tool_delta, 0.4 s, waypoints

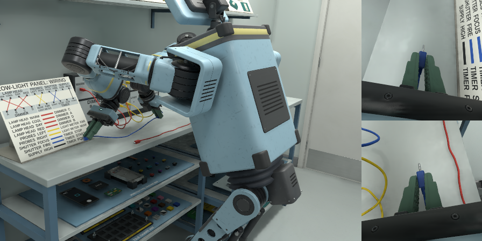R -83 423 1578, 37 79 49, 79 1 -61, 11. L -327 423 1240, -44 67 -60, -81 0 59, 11. Base. Camera 1338, 1 27 96, 100 -5 0

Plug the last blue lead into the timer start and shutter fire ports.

R501500501500500500489 L500500499500500500489 B499438500
